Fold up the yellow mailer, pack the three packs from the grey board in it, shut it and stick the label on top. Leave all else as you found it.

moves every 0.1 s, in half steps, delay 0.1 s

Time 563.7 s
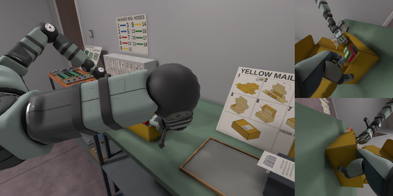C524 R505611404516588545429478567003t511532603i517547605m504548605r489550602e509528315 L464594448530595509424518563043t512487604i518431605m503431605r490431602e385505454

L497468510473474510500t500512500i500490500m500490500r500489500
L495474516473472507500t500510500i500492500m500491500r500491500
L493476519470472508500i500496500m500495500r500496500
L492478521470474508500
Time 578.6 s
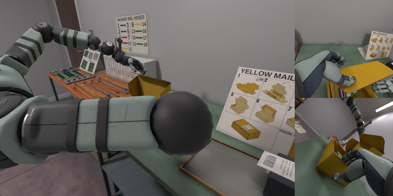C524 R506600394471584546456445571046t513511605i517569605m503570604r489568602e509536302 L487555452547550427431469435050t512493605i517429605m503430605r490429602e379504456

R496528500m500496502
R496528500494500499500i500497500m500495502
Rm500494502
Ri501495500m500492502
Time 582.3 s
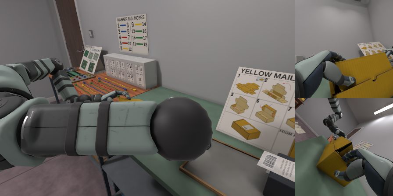C524 R507601394470582548456443570039t513521604i518572605m504573604r489565602e509537302 L466589430579550466440557444044t512487604i517433605m503428605r489422602e373544466

R494490499488502497500 L496498495488492535500r500506500e488436500
R498472496485502494500 L496498495490492536500
R504458493482504491500 L495500492492492537500r500507499
R507450492477506488500t500504499i500496500m500497500r500498500 L496504491497492536500
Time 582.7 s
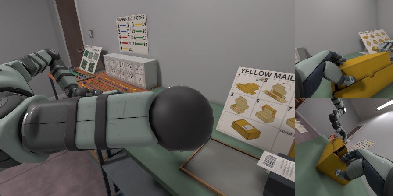C524 R507597394473586542455450574032t513522604i518565605m504569605r489565602e509533301 L466589430568564466432539438052t512493605i517428605m503428605r490425602e371534466

R510452492470508484500t500495501i500500501m499500500r500499500 L496508491504492537500r500505500
R515454490466508482500i500497500m500497500r500497500 L497514493508492537500
R519456488466508482500m500495500 L496520495511492537500
R523460486468506483500 L497526493511492537500
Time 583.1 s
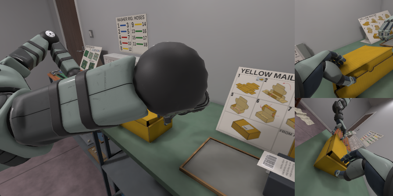C524 R511587391486597521456475586033t513518605i518562605m503566605r489562602e504515302 L465592429549583473428522434053t512494605i517428605m503428605r490428602e384509457

R527462479468504483500m500495500 L499524495511492532500r499503500
R536464468468498483500m500499500 L498514499507494520500r499502500
R546466458466492482500m500498500 L497496501502498508500
R553468450466490482500 L496462502502502504500r499501500
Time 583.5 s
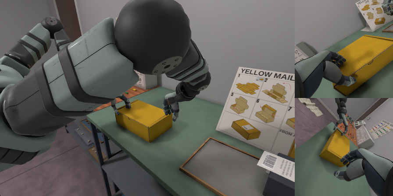C524 R519580383498600499453500588032t513518605i518561605m503562605r489562602e499503307 L465595428537591479427514433053t512494605i517428605m503428605r489430602e394500447

R555474447468490483500 L497438505505506508500r500499500
R554482444469488482500 L495438509511512513500r500497500
R555488447469488482500 L493450516517518519500
R555490451467490481500 L486460531517522522500
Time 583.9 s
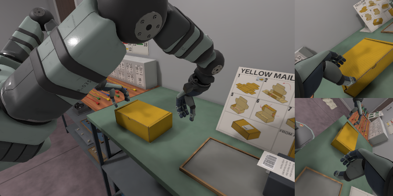C524 R532576371512597477448526582031t513518605i518561605m503561605r489562602e494496316 L463584431527595483421512440053t512494605i517428605m503428605r489428602e387489441

R554494453467490481500 L480468546517522522500
R554494453470490480500 L472476558519520523500
R556494452470490480500 L466480568519520523500
R559498447472488481500 L461486577519520523500
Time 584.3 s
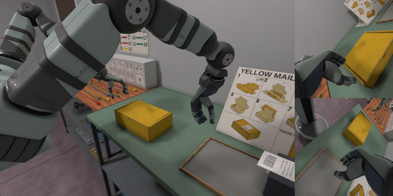C524 R543575362525588460448547571031t513518605i518561605m503561605r489562602e491494325 L459579440511599492413506452054t512494605i517428605m503428605r489427602e380486440

R564506443475488480500 L462492573517518519500e467506516
R568518440478488482500 L476496544509510512500
R573528439480488483500
R575538437481488484500
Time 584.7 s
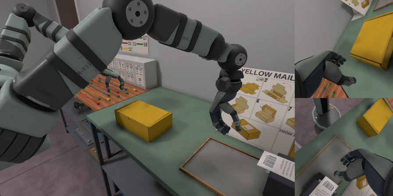C524 R557577351539576448450565557031t513518605i518561605m503561605r489562602e491497334 L452577453500600500408500461053t512494605i517428605m503428605r489427602e373486442

R566536444485488486500
R537522466491492492500
hold
hold
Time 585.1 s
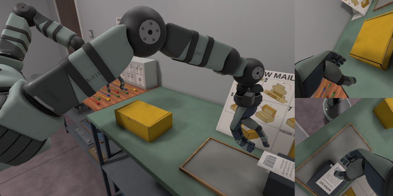C524 R569583341548568445451573548031t513518605i518561605m503561605r489562602e496506337 L453577452499600500408499461053t512494605i517428605m503428605r489427602e373486442

hold
hold
hold
L497496498
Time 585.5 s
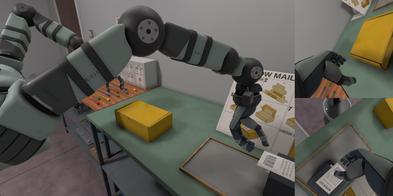C524 R569582342548568445451573547031t513518605i518561605m503561605r489562602e496506337 L453577452500600500408500461053t512494605i517428605m503428605r489427602e373486442

hold
hold
hold
hold
B501499501
